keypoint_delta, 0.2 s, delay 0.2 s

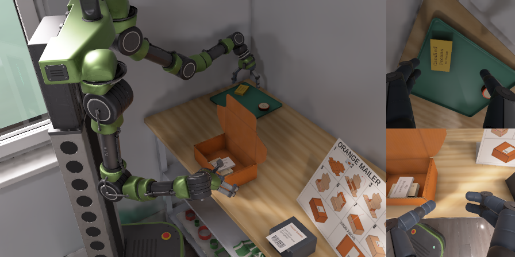R 66 1177 1203, 65 64 41, 55 -2 -83, 51, tips 0 -35 131, 12 33 132, -12 33 132. L 202 1227 1991, -3 100 1, 88 3 -48, 115, tips 0 67 146, 12 -66 147, -12 -66 147. Base. Camera 1296, -4 60 80, 100 6 0

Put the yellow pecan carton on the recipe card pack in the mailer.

R500500500500500500500500500t500500500i500500500m500501500 L501503503502500502502501501i500500500m500500500 B500500500
